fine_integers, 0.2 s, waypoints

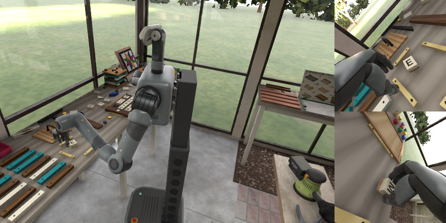R 196 -757 887, -32 11 -94, -36 -93 2, 35, tips 17 21 123, 26 72 124, 6 72 124, -13 40 64. L 551 120 935, 0 0 -100, -81 59 0, 45, tips 17 -16 124, 26 -77 125, 6 -78 125, -13 -40 67. Base. Camera -53 1026 1744, 3 -86 -51, -99 -8 8
19587,-75727,88706,-29960,5648,5262,3483,1663,2079,12314,2582,7207,12441,560,7216,12430,-1318,4039,6367,55095,12023,93467,14273,-27985,-72,4454,1664,-1618,12355,2628,-7694,12458,560,-7752,12484,-1310,-4019,6664,0,0,0

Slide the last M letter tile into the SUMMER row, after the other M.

20085,-75723,92485,-30214,4745,5301,2018,1804,3963,11871,2483,6213,12246,560,6211,12131,-1317,4041,6131,55077,12046,93476,14274,-27986,-65,4476,1659,-1555,12354,2620,-7707,12458,560,-7691,12478,-1312,-4018,6674,1,0,6
